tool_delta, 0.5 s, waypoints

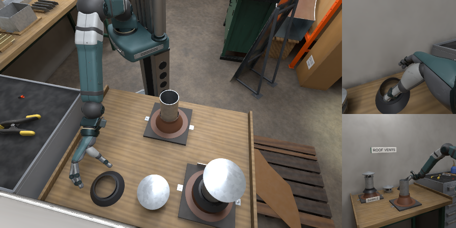R -264 639 175, 49 60 -63, -74 -10 -67, 94, tips 15 -8 124, 21 101 125, 4 101 125. Base. Camera 729, 1 82 57, 100 -1 0

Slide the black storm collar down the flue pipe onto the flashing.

R480498558503501498502t500498499i500502500m501502500
